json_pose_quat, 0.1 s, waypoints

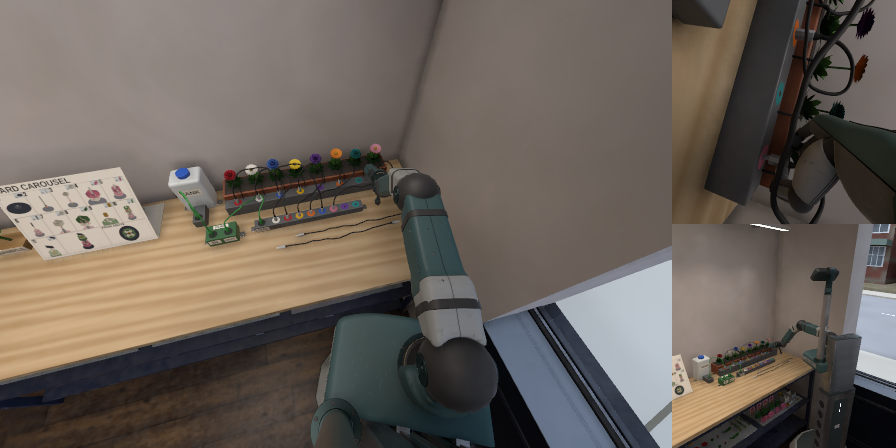R 839 129 85, 73 -42 -55, 53 85 6, 1, tips 17 34 106, 19 57 108, 6 45 63. Base. Head 10 57. Camera 6 184 894, 54 9 -84, 17 -99 0
{"arm": {"position": [0.839, 0.129, 0.085], "rotation": [0.465, 0.255, 0.841, -0.106], "gripper": 0.001, "thumb": [0.017, 0.034, 0.106], "index": [0.019, 0.057, 0.108], "middle": [0.006, 0.045, 0.063]}, "base": [0.000, 0.000, 0.000], "head": [0.172, 0.998]}

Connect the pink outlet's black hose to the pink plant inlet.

{"arm": {"position": [0.837, 0.126, 0.074], "rotation": [0.462, 0.251, 0.843, -0.111], "thumb": [0.020, 0.053, 0.096], "index": [0.022, 0.039, 0.096]}}
